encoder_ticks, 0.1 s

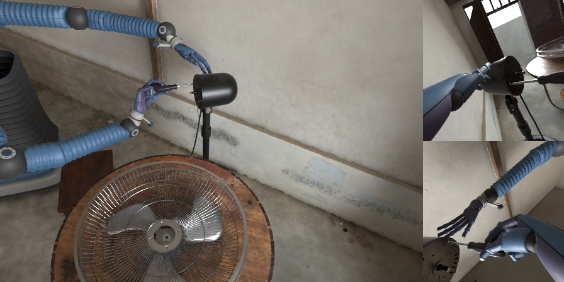R joints 80 62 -83 94 -99 -65 94, 902 -433 825, 82 -25 52, -10 83 55, 18, tips 16 26 145, 23 57 142, 7 61 143, -9 36 58. L joints 105 -11 -77 29 112 -36 -17, 1038 -350 819, 3 -54 -84, -69 60 -41, 6, tips 62 -120 84, 26 -136 133, 1 -146 137, -19 -135 133. Torso joints 126. Camera 766 -1476 1616, 23 65 -73, 96 -29 5
2961,2748,1103,3113,916,1312,3118,18,16,26,145,23,57,142,7,61,143,-9,36,58,3243,1920,1170,2374,3327,1637,1860,6,62,-120,84,26,-136,133,1,-146,137,-19,-135,133,126

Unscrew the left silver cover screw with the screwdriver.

2958,2752,1106,3121,921,1311,3116,3,16,42,144,23,54,141,6,50,138,-9,36,58,3243,1921,1170,2375,3326,1638,1861,6,62,-121,84,26,-136,132,1,-146,137,-19,-135,133,126
